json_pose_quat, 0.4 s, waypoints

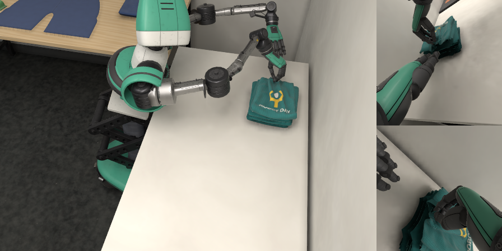R 650 52 101, -4 -20 -98, 98 -21 0, 0, tips 16 46 122, 21 58 126, 4 52 124, -13 50 122, -28 52 109. L 639 266 71, -6 -21 -98, -23 95 -19, 30, tips 55 -104 75, 27 -144 97, 5 -153 102, -18 -145 98, -40 -123 85. Base. Camera 349 -1288 1268, -5 65 -75, 100 7 0
{"right": {"position": [0.650, 0.052, 0.101], "rotation": [0.064, 0.773, 0.627, -0.079], "gripper": 0.000, "thumb": [0.016, 0.046, 0.122], "index": [0.021, 0.058, 0.126], "middle": [0.004, 0.052, 0.124], "ring": [-0.013, 0.050, 0.122], "little": [-0.028, 0.052, 0.109]}, "left": {"position": [0.639, 0.266, 0.071], "rotation": [0.040, 0.110, -0.988, 0.102], "gripper": 0.030, "thumb": [0.055, -0.104, 0.075], "index": [0.027, -0.144, 0.097], "middle": [0.005, -0.153, 0.102], "ring": [-0.018, -0.145, 0.098], "little": [-0.040, -0.123, 0.085]}, "base": [0.000, 0.000, 0.000]}

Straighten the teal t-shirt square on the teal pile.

{"right": {"position": [0.651, 0.053, 0.098], "rotation": [0.067, 0.774, 0.624, -0.084], "thumb": [0.017, 0.053, 0.119], "index": [0.021, 0.049, 0.122], "middle": [0.004, 0.052, 0.123]}, "left": {"position": [0.638, 0.266, 0.071], "middle": [0.004, -0.153, 0.103], "ring": [-0.017, -0.144, 0.099], "little": [-0.040, -0.123, 0.086]}}
